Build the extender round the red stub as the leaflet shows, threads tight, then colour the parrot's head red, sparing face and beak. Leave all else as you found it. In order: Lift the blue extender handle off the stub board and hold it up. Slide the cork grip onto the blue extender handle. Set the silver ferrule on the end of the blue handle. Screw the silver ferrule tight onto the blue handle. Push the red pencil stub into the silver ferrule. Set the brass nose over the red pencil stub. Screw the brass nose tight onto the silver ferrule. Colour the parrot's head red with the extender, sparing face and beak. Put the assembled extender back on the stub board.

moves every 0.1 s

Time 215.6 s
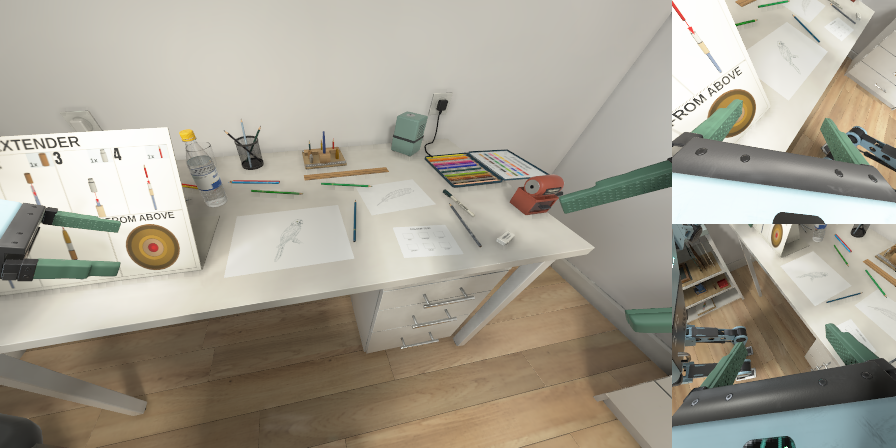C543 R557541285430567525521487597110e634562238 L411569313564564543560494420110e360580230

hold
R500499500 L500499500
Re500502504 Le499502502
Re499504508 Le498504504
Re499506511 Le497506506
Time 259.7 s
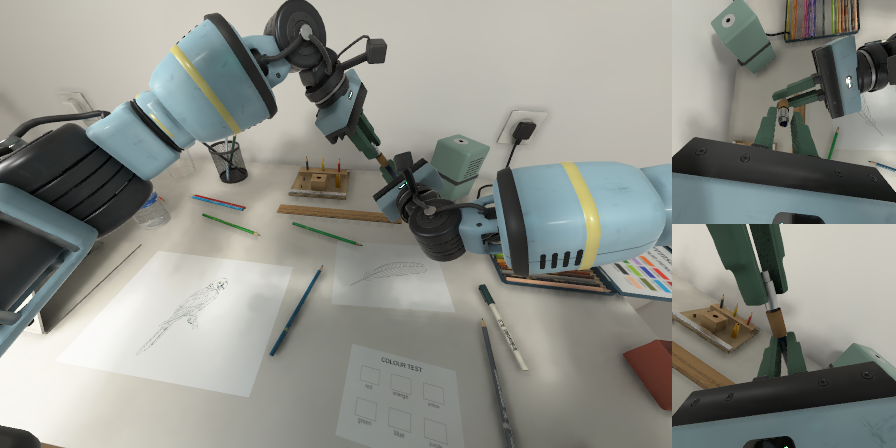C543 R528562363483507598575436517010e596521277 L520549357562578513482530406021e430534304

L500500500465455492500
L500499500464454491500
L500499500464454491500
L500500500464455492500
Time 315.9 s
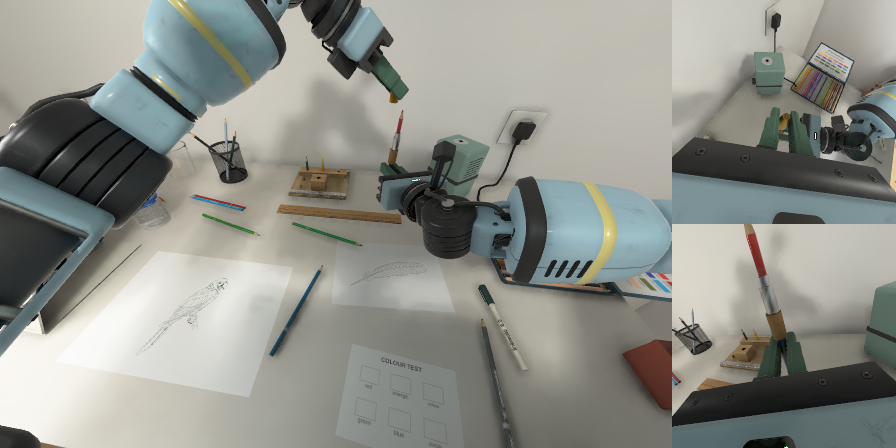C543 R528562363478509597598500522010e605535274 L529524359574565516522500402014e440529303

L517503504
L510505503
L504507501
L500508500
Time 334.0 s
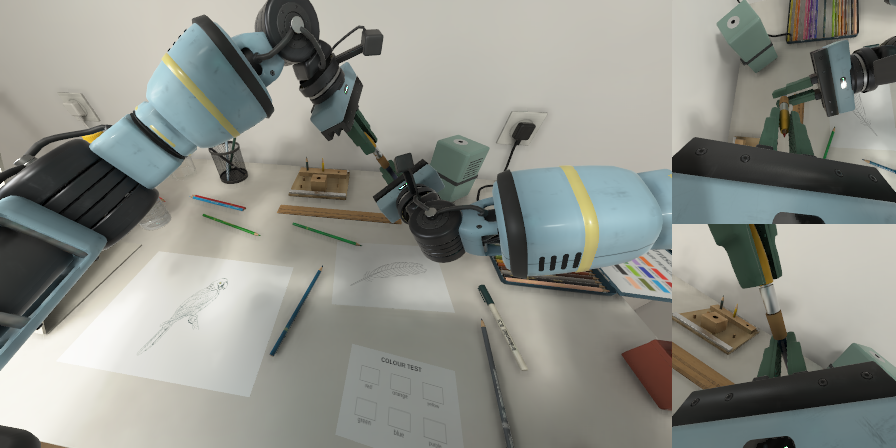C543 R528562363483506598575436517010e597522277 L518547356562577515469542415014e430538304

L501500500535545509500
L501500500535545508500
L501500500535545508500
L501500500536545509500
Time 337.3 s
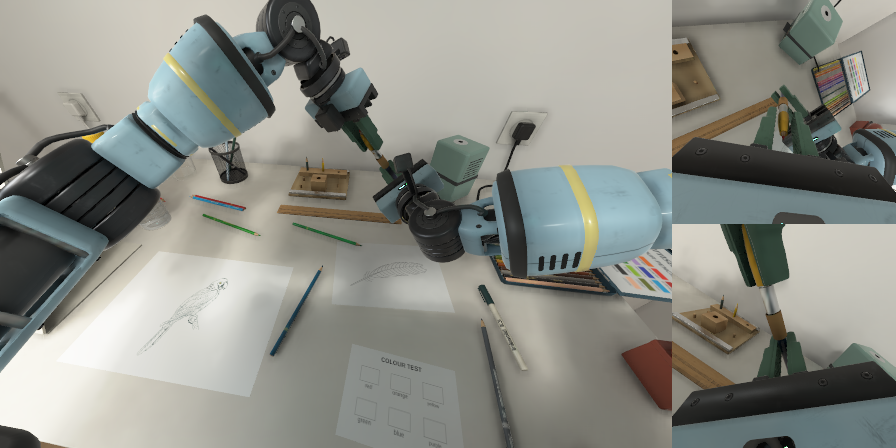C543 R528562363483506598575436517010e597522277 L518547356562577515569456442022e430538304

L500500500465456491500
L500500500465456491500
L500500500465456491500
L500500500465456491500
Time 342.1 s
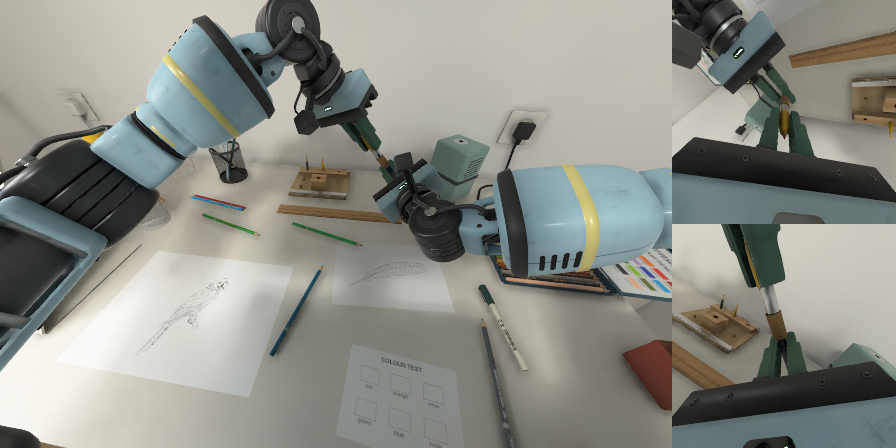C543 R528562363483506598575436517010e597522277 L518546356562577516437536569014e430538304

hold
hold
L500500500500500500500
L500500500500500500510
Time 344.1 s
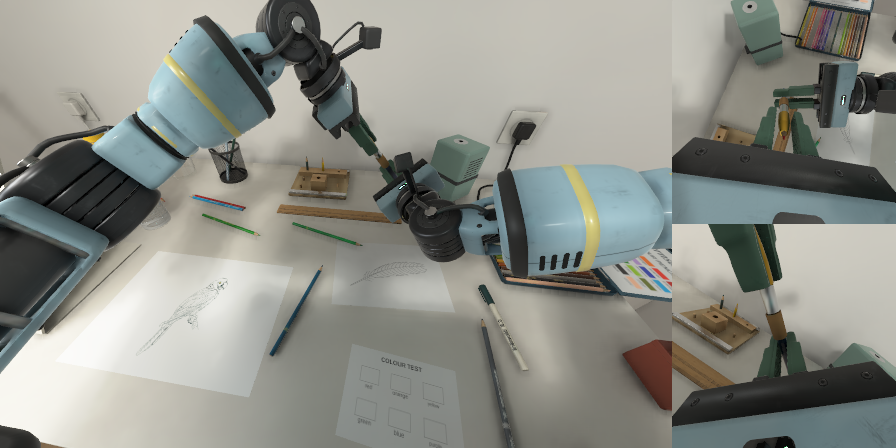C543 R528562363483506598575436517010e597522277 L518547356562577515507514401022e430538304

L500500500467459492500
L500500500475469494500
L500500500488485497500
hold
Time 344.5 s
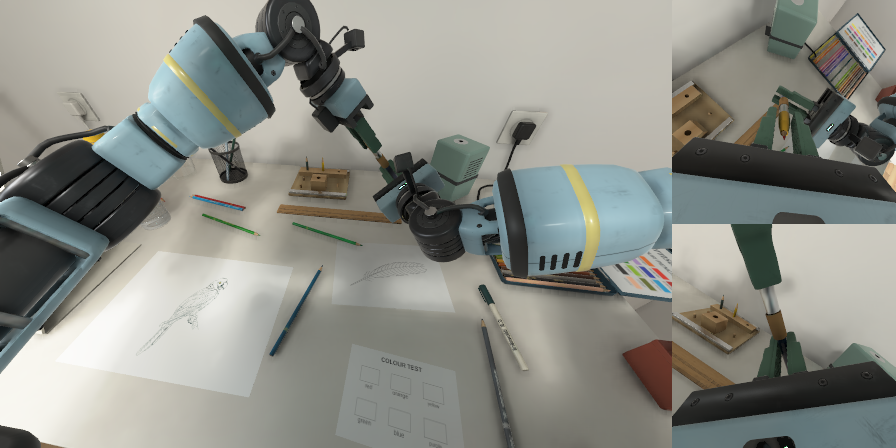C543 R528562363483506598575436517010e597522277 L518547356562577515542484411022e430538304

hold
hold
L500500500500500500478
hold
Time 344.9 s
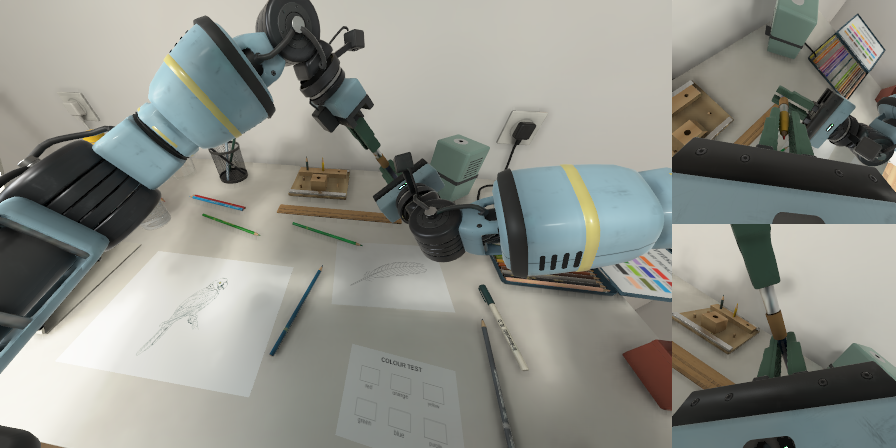C543 R528562363483506598575436517010e597522277 L518547356562577515542484411014e430538304

hold
hold
L500500500509510502500
L500500500523528506500
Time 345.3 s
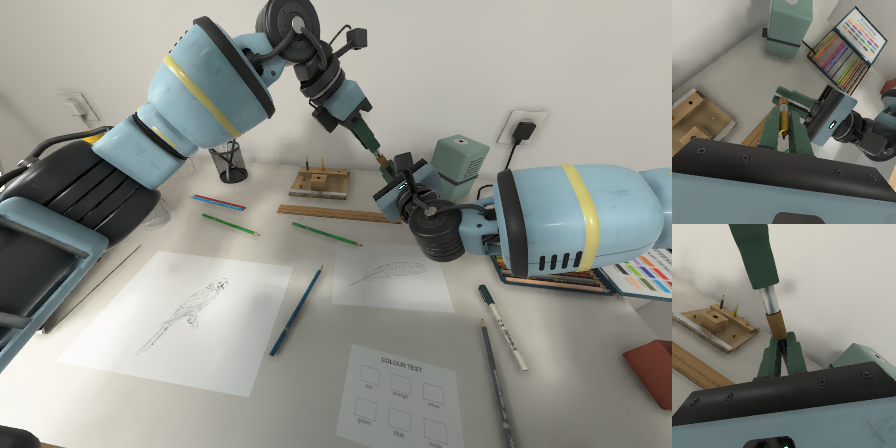C543 R528562363483506598575436517010e597522277 L518547356562577515531494405014e430538304

L500500500532540508500
L500500500535544509500
L500500500536545509500
L500500500535545509500
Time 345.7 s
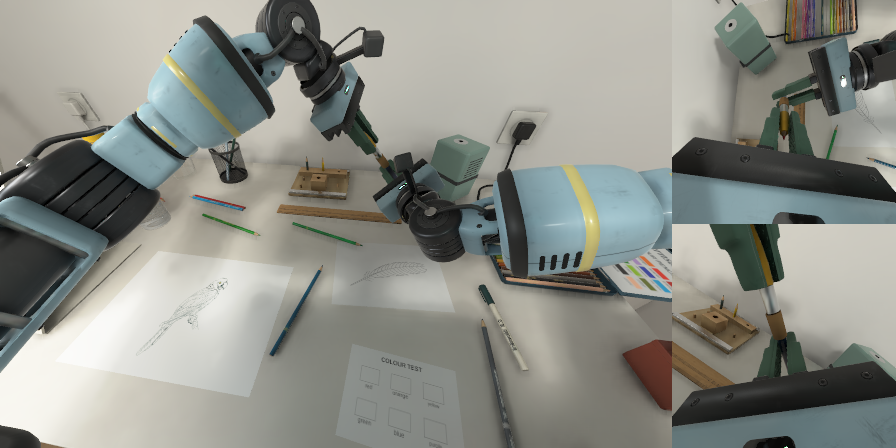C543 R528562363483506598575436517010e597522277 L518547356562577515465544417014e430538304

L500500500535544509500
L500500500535544509500
L500500500536545509500
L500500500536545509500
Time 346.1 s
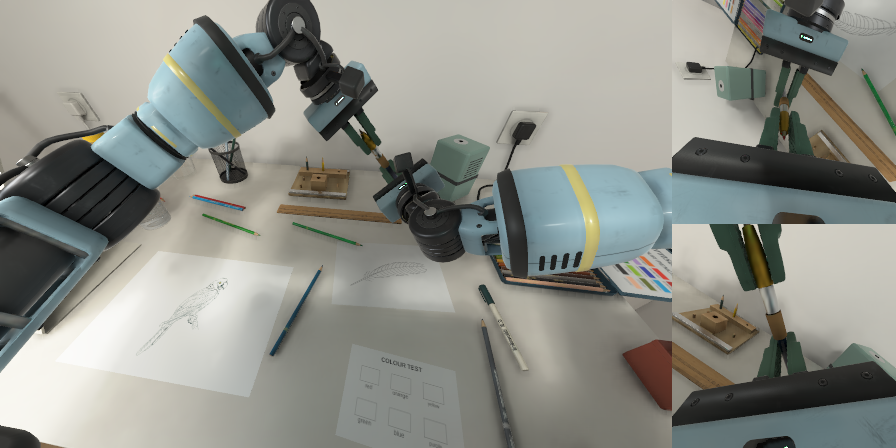C543 R528562363484506598575436517010e597522277 L518547356562577515424564488014e430538304

L500500500536545509500
L500500500535544509500
L500500500527535507500
L500500500513517503500
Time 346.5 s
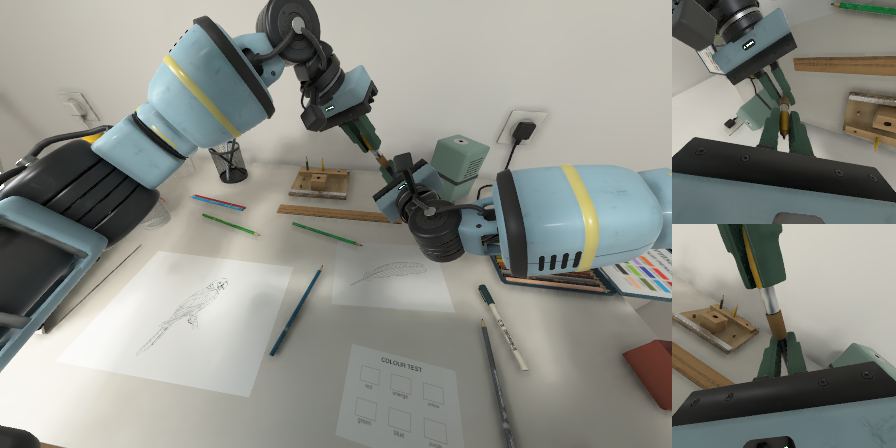C543 R528562363484506598575436517010e597522277 L518547356562577515430545555014e430538304

hold
hold
L500500500500500500510
L500500500500500500508
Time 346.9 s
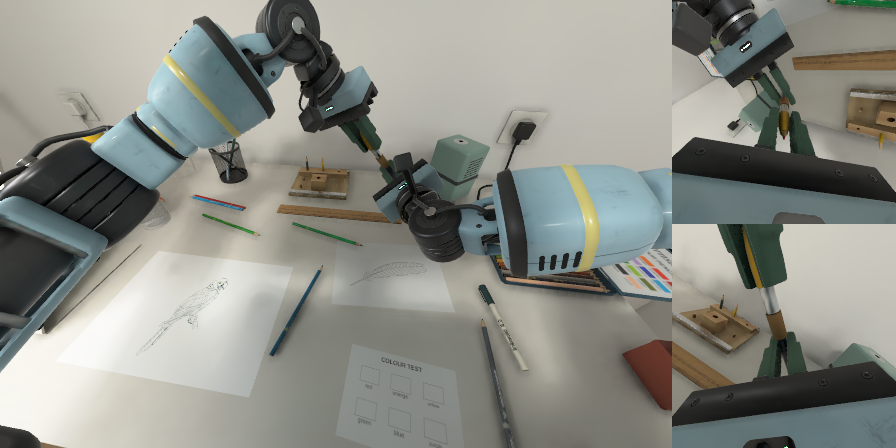C543 R528562363483506598575436517010e597522277 L518547356562577515431545557022e430538304

hold
hold
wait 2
L500500500498497500500
L500500500487484497500
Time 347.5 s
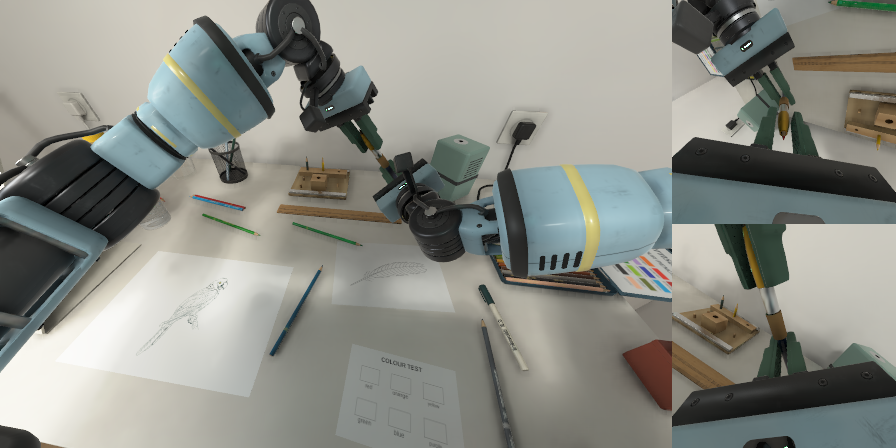C543 R528562363483506598575436517010e597522277 L518547356562577515428547551022e430538304

L500500500476469494500
L500500500470462492500
L500500500469461492500
L500500500469461492500
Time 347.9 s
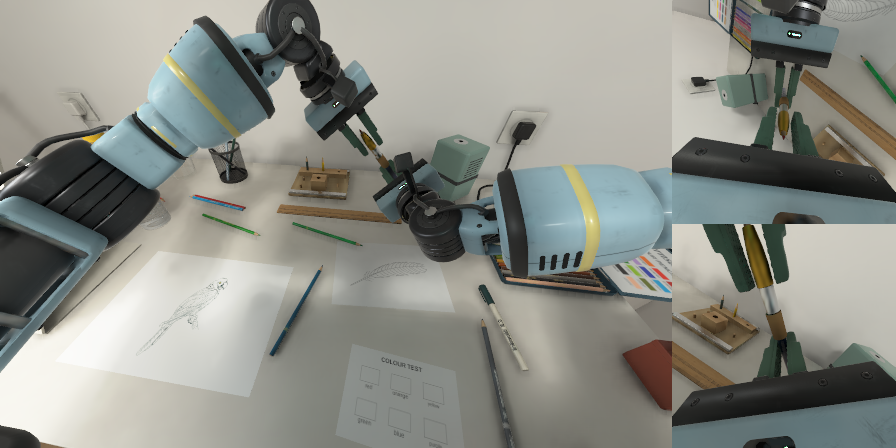C543 R528562363483506598575436517010e597522277 L518547356562577515425564482022e430538304

L500500500471463493500
L500500500482477495500
hold
hold
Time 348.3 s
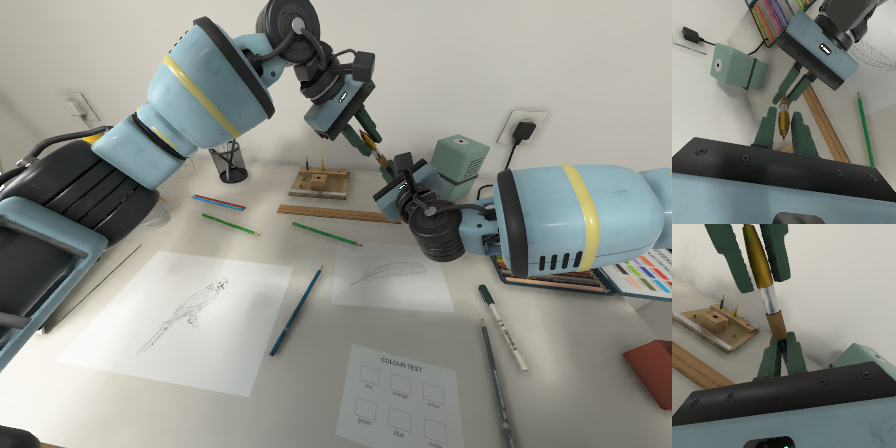C543 R528562363483506598575436517010e597522277 L518547356562577515438560449022e430538304

hold
L500500500500500500478
hold
hold
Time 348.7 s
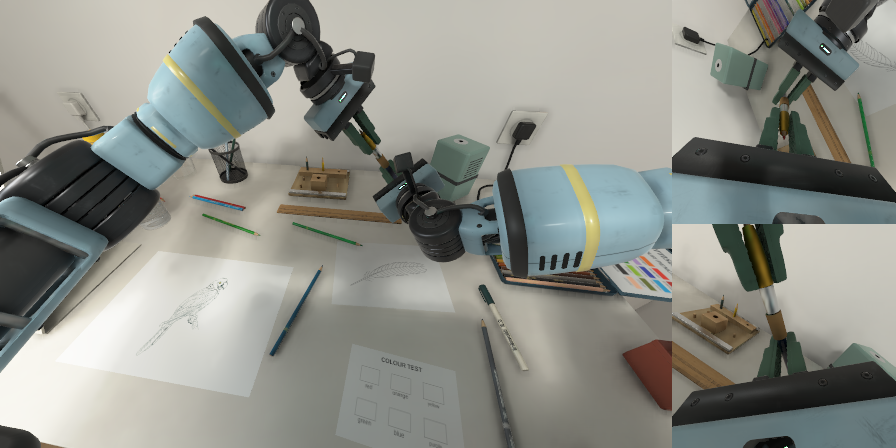C543 R528562363483506598575436517010e597522277 L518547356562577515438560449014e430538304

hold
L500500500508510502500
L500500500522528506500
L500500500532541509500
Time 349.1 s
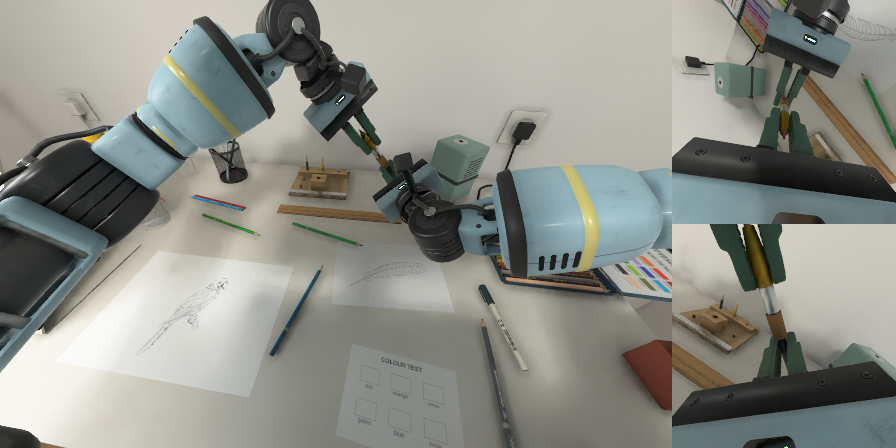C543 R528562363484506598575436517010e597522277 L518547356562577515425564482014e430538304

L500500500535544509500
L500500500528535507500
L500500500513517503500
L500500500504504501500
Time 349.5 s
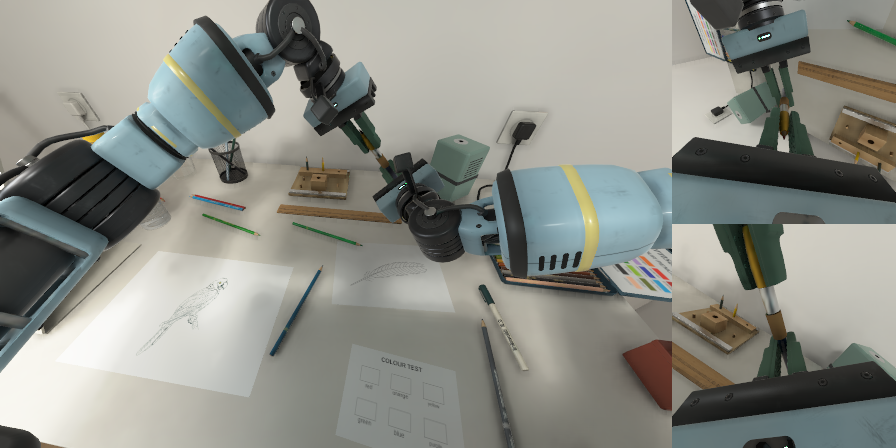C543 R528562363484506598575436517010e597522277 L518547356562577515423556532014e430538304

hold
L500500500500500500500
L500500500504506501500
L500500500512515503500
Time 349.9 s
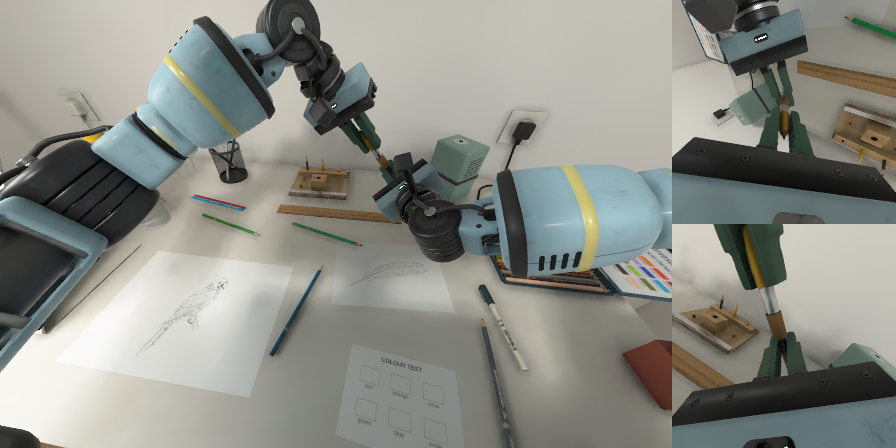C543 R528562363484506598575436516010e597522277 L518547356562577515425553539014e430538304

L500500500517521504500
L500500500518523505500
L500500500514518504500
L500500500507508502500
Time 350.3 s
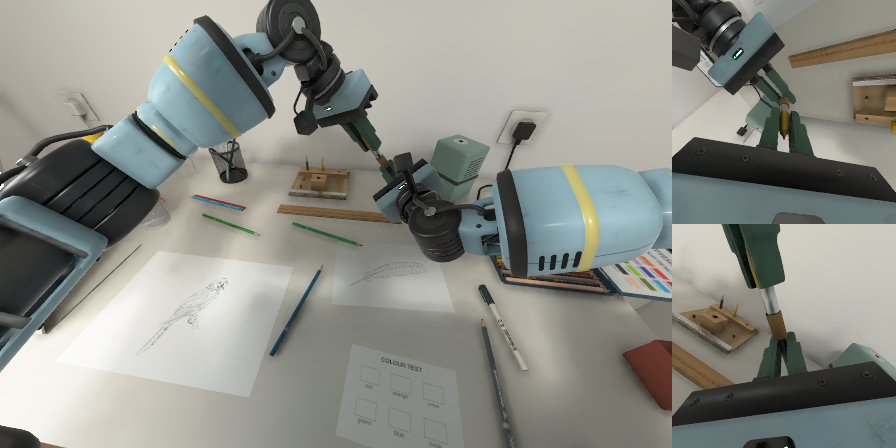C543 R528562363484506598575436516010e597522277 L518547356562577515438536569014e430538304

L500500500502502500500
hold
hold
L500500500500500500540
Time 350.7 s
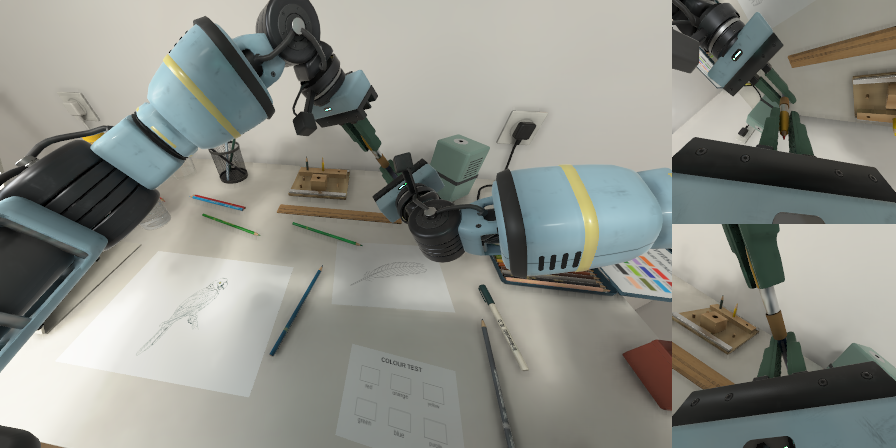C543 R528562363484506598575436516009e597522277 L518547356562577515438536570014e430538304

L500500500500500500540
L500500500500500500540
L500500500500500500540
L500500500500500500540
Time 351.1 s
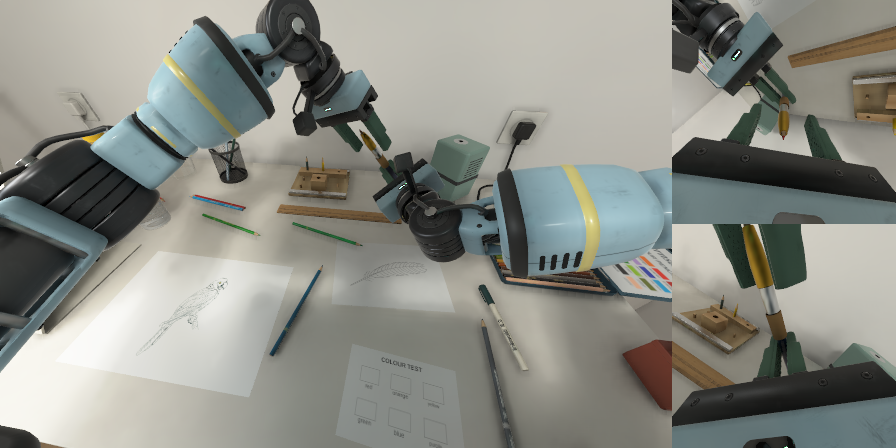C543 R528562363483506598575436517009e597522277 L518547356562577515438536570068e430538304

L500500500500500500527
hold
hold
L497495499
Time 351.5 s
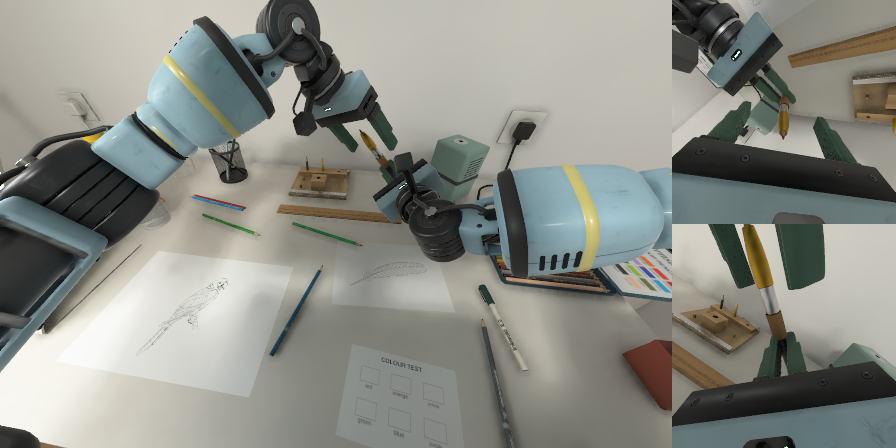C543 R528562363483506598575436517009e597522277 L518547356562577515438536570088e430538304

L490488498
L485482497
L483479496
L480479493498498500500
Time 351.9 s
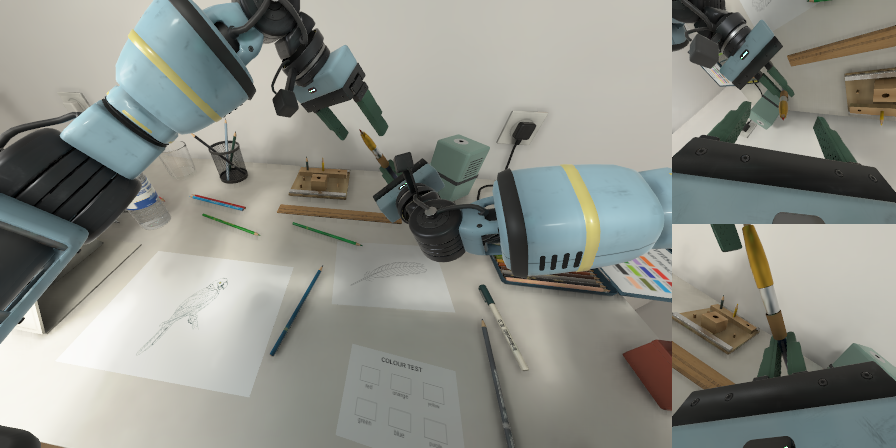C543 R528562363483506598575436517009e597522277 L512539355562577515438536569088e426535303

L475479488495493498500
R494498499501497496500e500500500 L467480481489485496500
R483493498502492490500e500500500 L459480473482477494500
R467487496505486482500e494493501 L455480468479473492500
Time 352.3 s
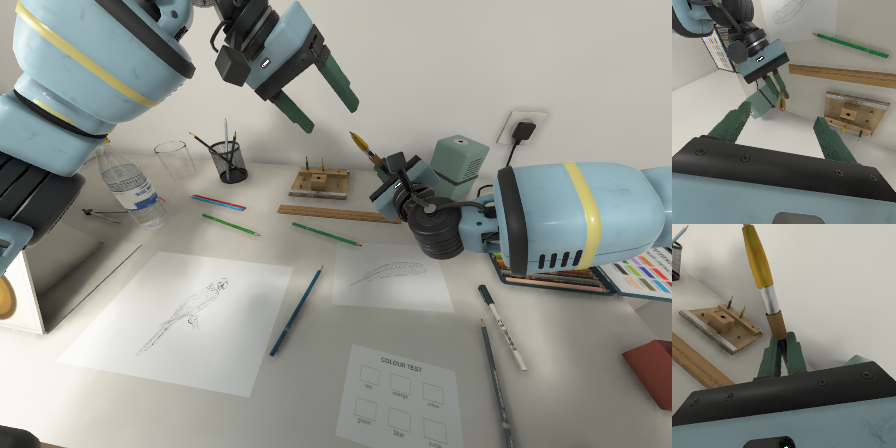C543 R523560363476506597566428521009e597522277 L496530345563576517426552542088e413534301

R452482493510479473500e489488502 L453481467478472491500
R442477491515474468500e488491503 L452484467476471490500
R439476490519472468500e483489504 L452489466475470490500
R437476489522471469500e479489505 L453502467473469490500
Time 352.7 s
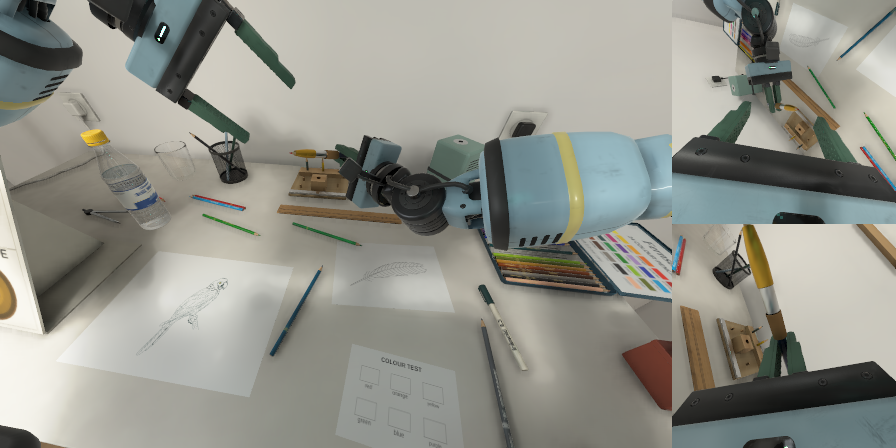C543 R498551359443504582517403516009e591517278 L475524331566573520428569486088e391535292

R438476487525472471500e476491506 L455517469473469489500
R445482486526475475500e479499507 L462527473475473490500
R458488484523479482500e488509507 L474528481481480492500
R467493483521482487500e494519508 L482528486484484494500
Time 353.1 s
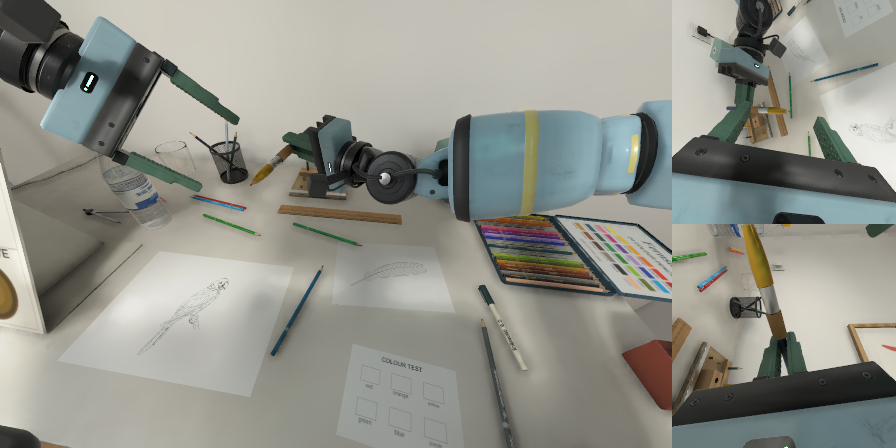C543 R476544353419502558483403480010e582516281 L461535321568570521452565441088e373541277

R470495483520483488500 L484526488486486494500
R473497482519485490500 L484523489488487495500
R478502481517488493500e497524506 L485522490489488496500
R481503480517489495500e492509504 L487521491489489495500
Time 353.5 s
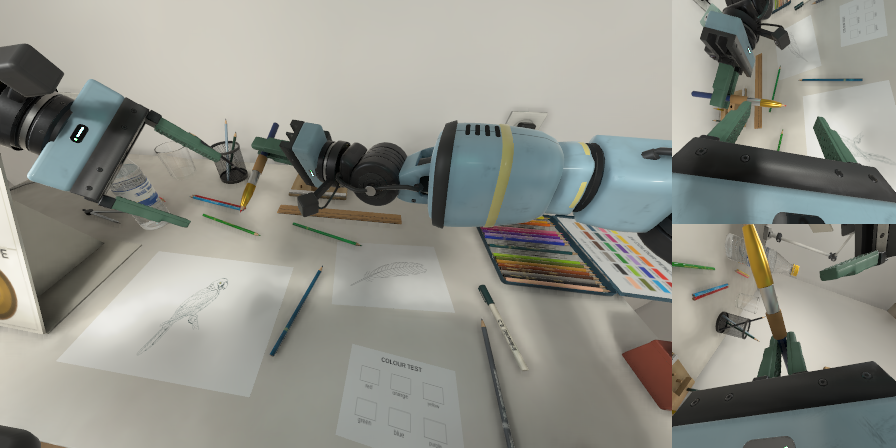C543 R465543345409500540478416450010e581527284 L454545316569569522470555422088e363544264

R480503479518488494500 L486521490489489495500
R476505473521485494500 L483525488487487495500
R469509460529480494500 L477535484482481492500
R464513451536477495500 L471544480478476490500
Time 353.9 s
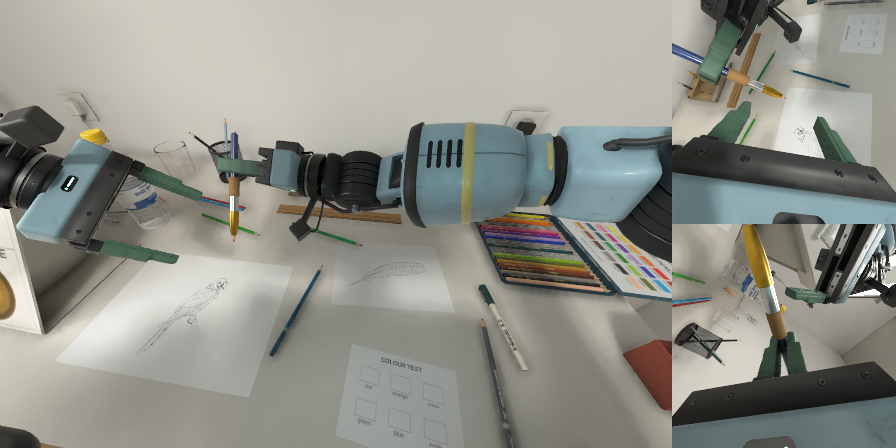C543 R453547331401499515489443418010e572523285 L445558310571567523497536407088e355543247

R463515447539476499500 L469546478476475489500
R466516450538476502500 L472545480477477490500
R472517458534479504500e464511503 L480543485481482492500
R479518469525485505500e473512501 L490538491486487494500
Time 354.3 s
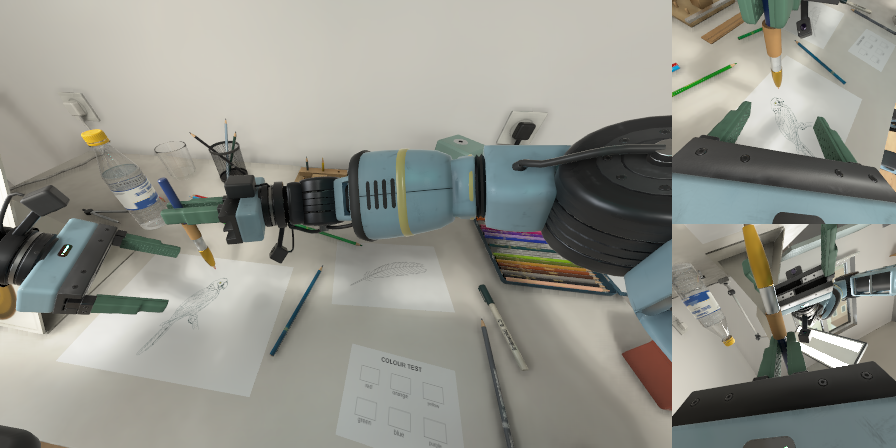C543 R439554311402497479521494402010e558527287 L435578303572565525530504405088e352534226

R489520483512493503500 L500531497
R496517494 L506522501
R500508500 L505510501500500500500
L501503500
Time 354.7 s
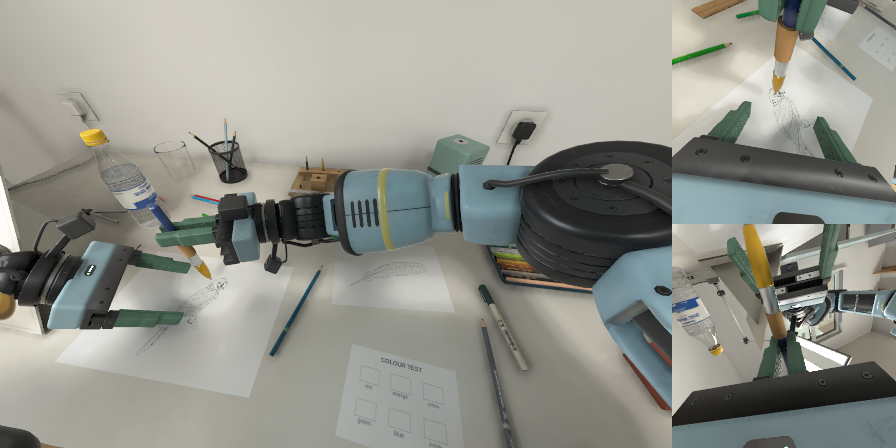C543 R437559308403497476524500403010e554532287 L436586303573564525533500406088e351534228

L500500500
hold
hold
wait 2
R505502502 L499505499
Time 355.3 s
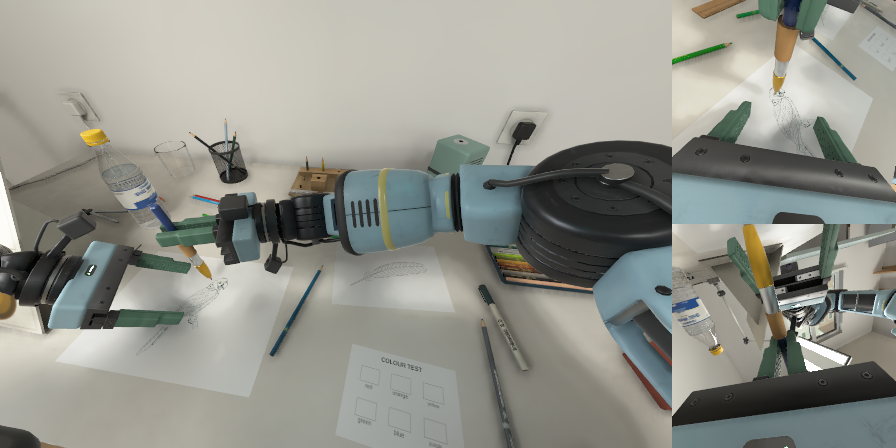C543 R437559308403497476524500403010e554532287 L436586303572564525533500406088e352534228

R509505504 L499511498
R510507505 L499511499
R509506504 L500508500
R506505503 L500506500
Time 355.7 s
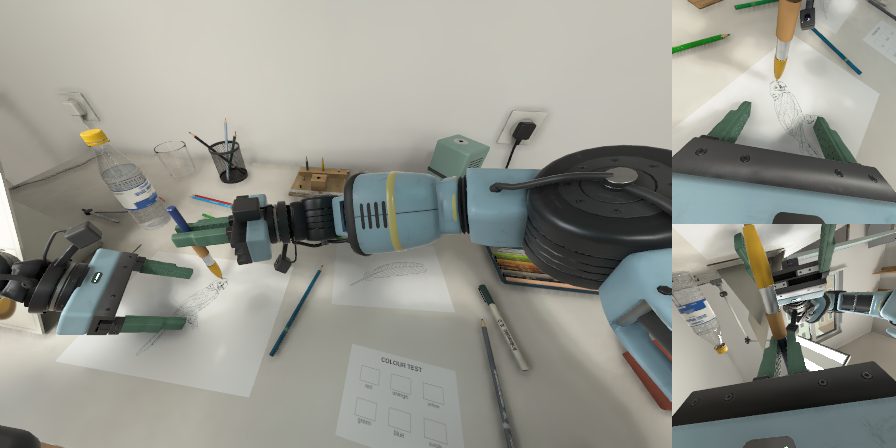C543 R442562310403497476524500403010e556533288 L436590302572564525533500406088e352535228

R502504501 L500506499
hold
hold
hold
hold
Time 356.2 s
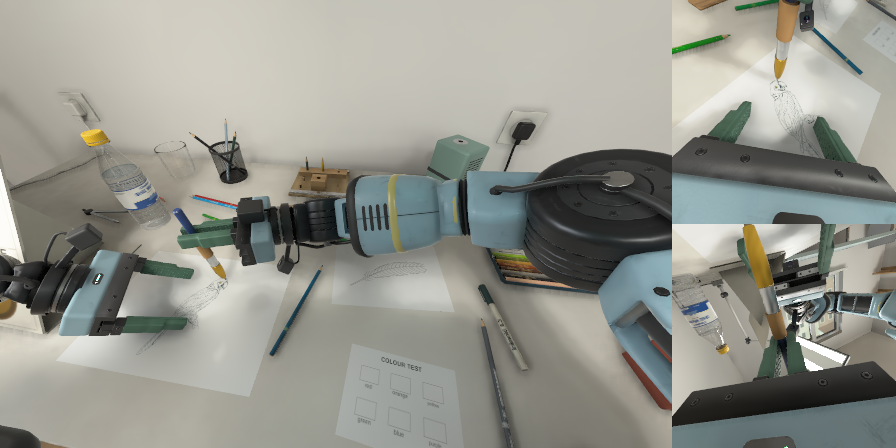C543 R442563310403497476524500403010e557534288 L436590303573563526533501406088e351535228

hold
hold
R500501501
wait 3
R500501501
R500503501
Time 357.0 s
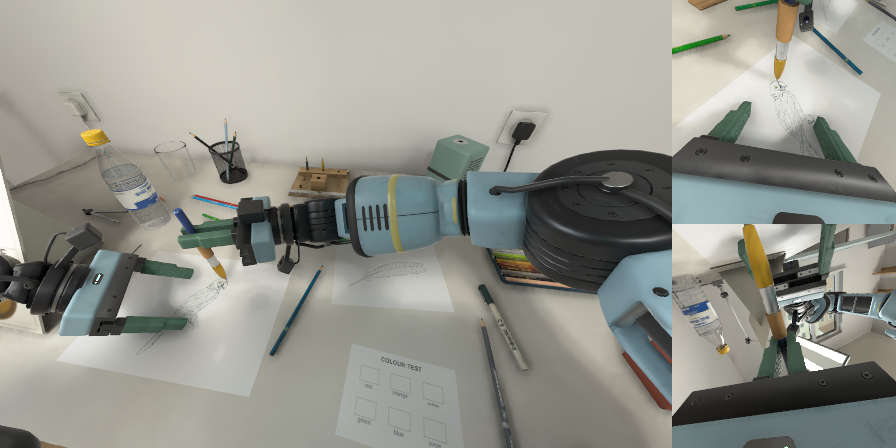C543 R442563310403497476524500403010e556534288 L436590303573563526533501406088e351535228

R500503501
R500502501
R499502502
R498502503
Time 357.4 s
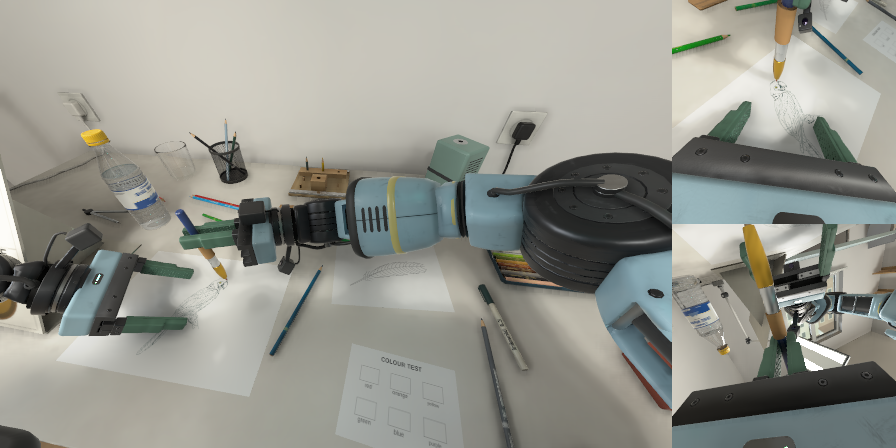C543 R442564310403496476524500403010e556535288 L436590303573563526533501406088e351535228

R500502499
R502501496
R499501501
R496502506
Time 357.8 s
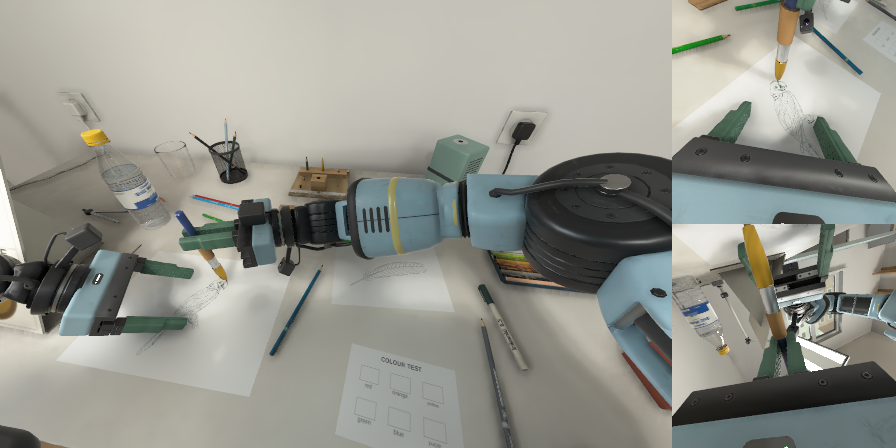C543 R442564310403496476524500403010e556535288 L436590303573563526533501406088e351535228

R499501501
R502501495
R500501500
R496501507
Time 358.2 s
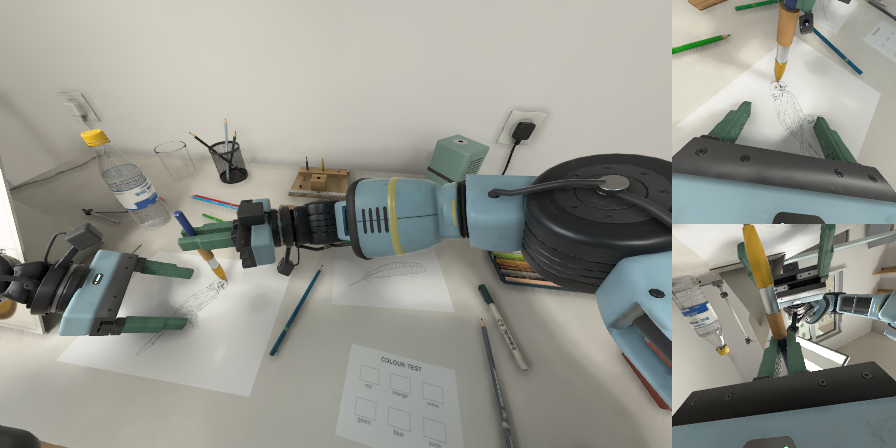C543 R442564310403496476524500403010e556535288 L436590303573563526533501406088e351535228

R499501501
R503501493
R500501499
R496501508
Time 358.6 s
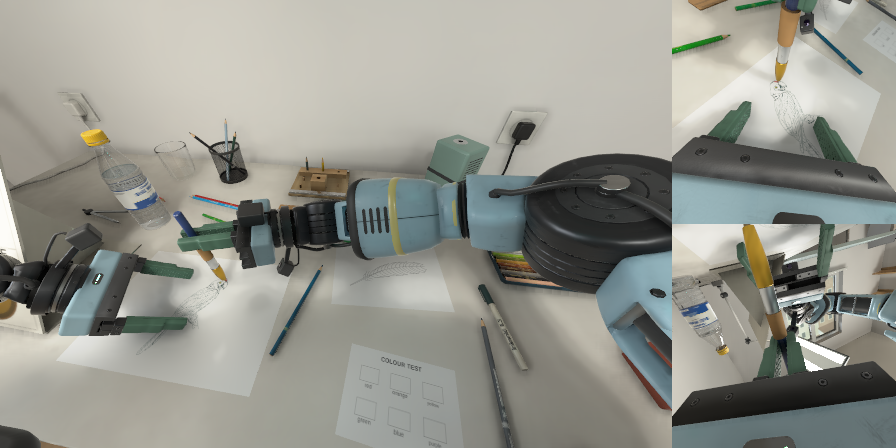C543 R442564310403496476524500403010e556535288 L436590303573563526533501406088e351535228

R498502502
R503501493
R500501499
R496501508
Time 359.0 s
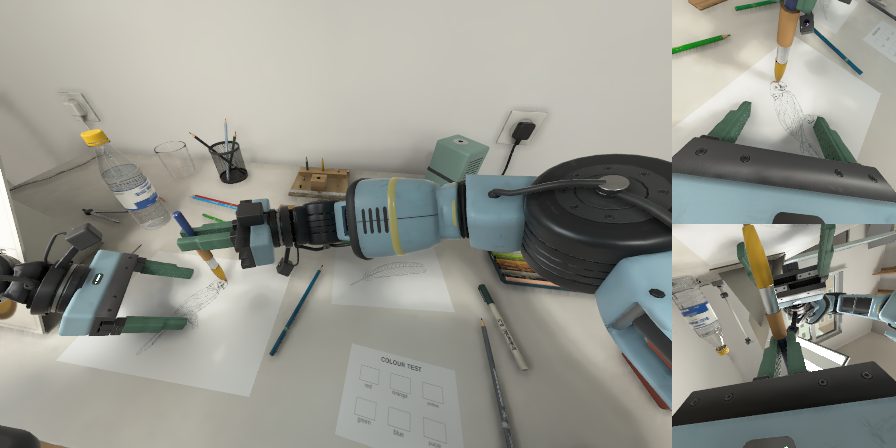C543 R441564310403497476524500403010e556535288 L436590303573563526533501406088e351535228

R498501502
R503501492
R501501499
R496501509
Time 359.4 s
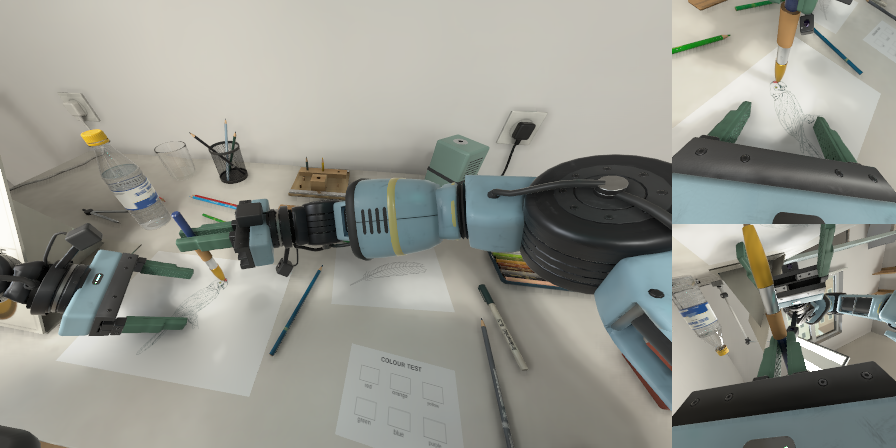C543 R441564310403497476524500403010e556535288 L436590303573563526533501406088e351535228

R498501502
R503501492
R501501499
R495501509
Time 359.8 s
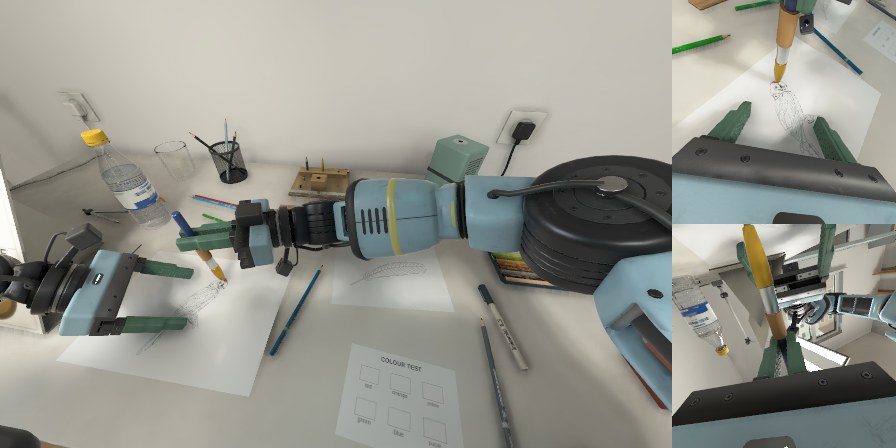C543 R441564310403497476524500403010e556535288 L436590303573563526533501406088e351535228

R497501503e494499500
R503501493e505495500
R501501499
R495501508
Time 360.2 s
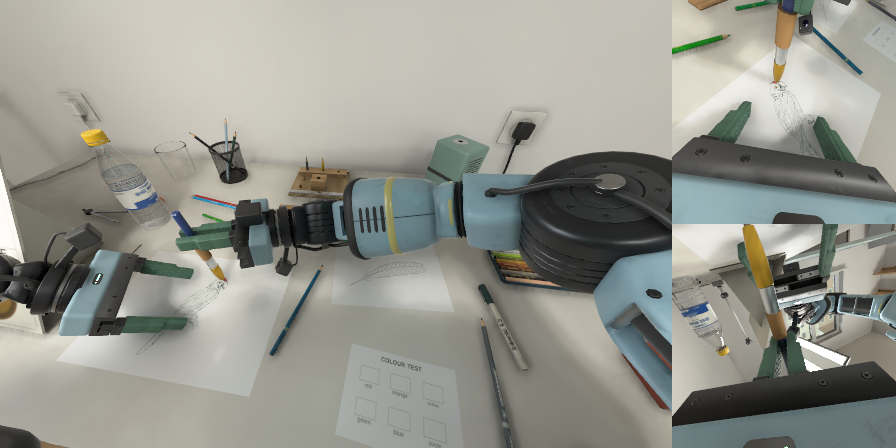C543 R441564310403496476524500403010e555534288 L436590303573563526533501406088e351535228

R497501502
R503501494
R501501499
R496501508
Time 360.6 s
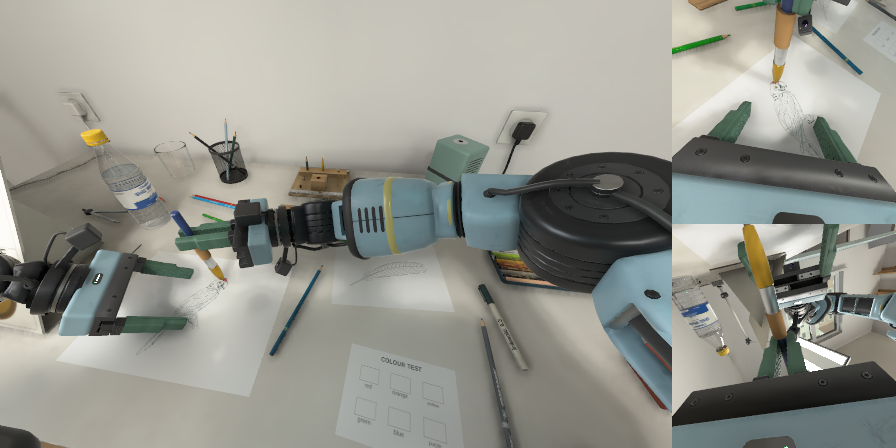C543 R441564310403496476524500403010e555535288 L436590303573563526533501406088e351535228

R497501503
R502501494
R502501496
R499501503
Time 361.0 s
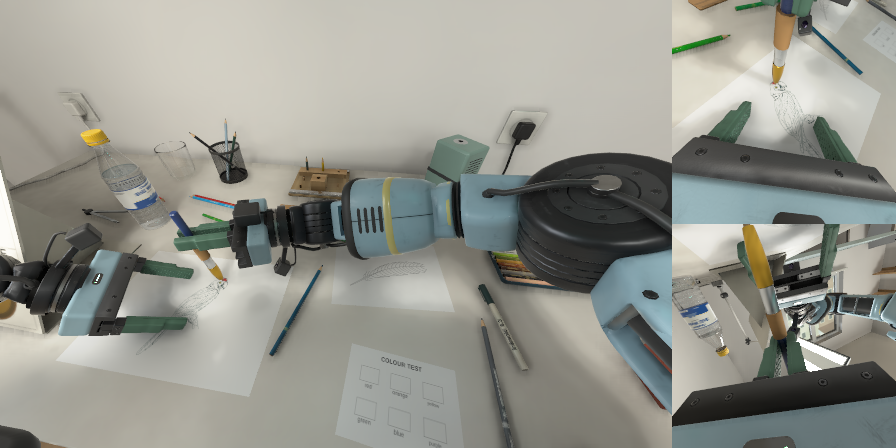C543 R440564310403496476524500403010e555535288 L436590303573563526533501406088e351535228

R497501504
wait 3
R500501501
hold
hold
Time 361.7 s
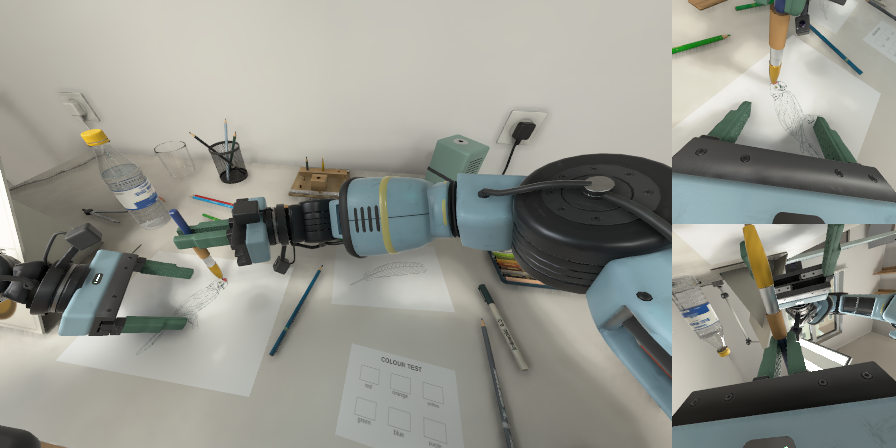C543 R440564311403497476524500403010e554535288 L436590303573563526533501406088e351535228

R499501504
R498501505
R500501499
R503501492
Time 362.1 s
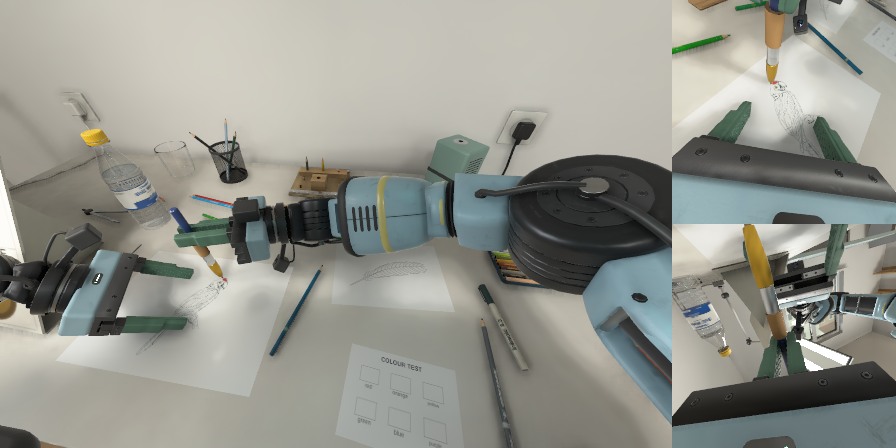C543 R440564311403497476524500403010e554535288 L436590303573563526533501406088e351535228

R500500499
R496500507
R498501502
R502501494
